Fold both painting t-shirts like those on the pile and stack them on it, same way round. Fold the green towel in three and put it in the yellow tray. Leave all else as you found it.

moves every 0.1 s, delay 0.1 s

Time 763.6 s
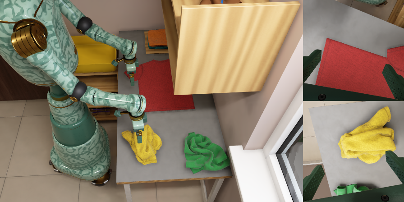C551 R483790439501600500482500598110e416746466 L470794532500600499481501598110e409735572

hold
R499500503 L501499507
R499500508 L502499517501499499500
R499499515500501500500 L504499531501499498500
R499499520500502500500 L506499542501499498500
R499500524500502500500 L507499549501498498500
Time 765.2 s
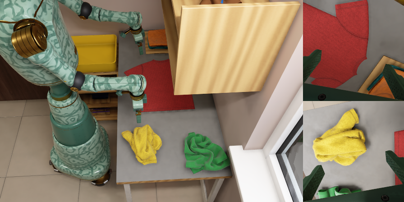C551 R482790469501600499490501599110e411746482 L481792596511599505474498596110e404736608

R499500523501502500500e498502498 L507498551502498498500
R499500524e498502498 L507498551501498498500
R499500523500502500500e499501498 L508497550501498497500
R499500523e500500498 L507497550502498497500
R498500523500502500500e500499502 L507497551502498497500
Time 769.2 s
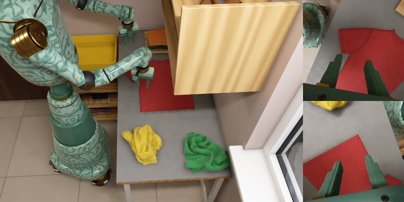C551 R488787510500600500401500517040e424741477 L466787595504600499595497530039e398732624

R502498507501486500500 L492498483500517502500
R502498506501488500500 L493498486500514502500
R501499504500492500500 L495499490500509502500
R500499502500496500500 L497500494500505501500
hold
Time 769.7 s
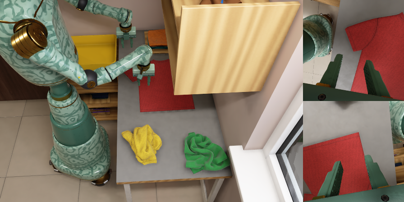C551 R489786513500600500400500496040e426739478 L463786588500600500600500506039e399732623

hold
hold
R500501500 L500501500
R500505500e498506503 L500505500e502502503
R500511500e498513502 L499511500e504506506
R499517500e499519500 L499517501e504512507
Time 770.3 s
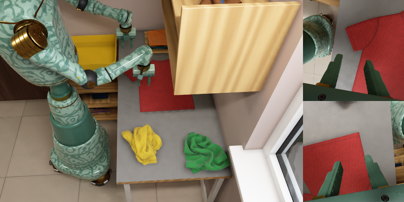C551 R490788513500600500400500495040e426740479 L463788587500600500600500505039e399733623

R500521500e499521500 L500521500500500500500e504515505
R500526500e498523501 L500526500e503517504
R499526500e499523501 L500525500e503518503
R499522500e499522500 L500521500e503518503
R500520500e500522500 L499520499e502518503
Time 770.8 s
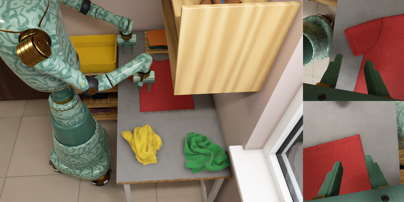C551 R489801513499600500400499495040e426751479 L463801588500600500600500505039e401741625

R500521500e500522499 L499520500e502518503
R500520500e501522499 L500519500e503518503
R500519500e501522499 L500519500e503518503
R500520500e501522499 L500521500e503519503
R499521500e500523499 L499521500e503519503
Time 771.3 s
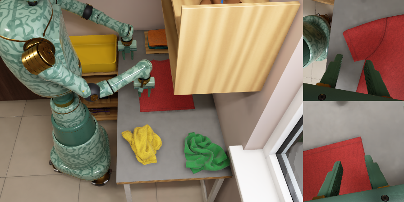C551 R490812513500600500400500495040e426763479 L463812587500600500600500505039e402751627

R499520500e500523499 L499520500e503518504
R499521500e500523499 L500521500e503519503
R500521500e501523499 L500521500e503519503
R500521499e501523499 L500521500e503518504
R500519499e501522498 L500519500e504517504
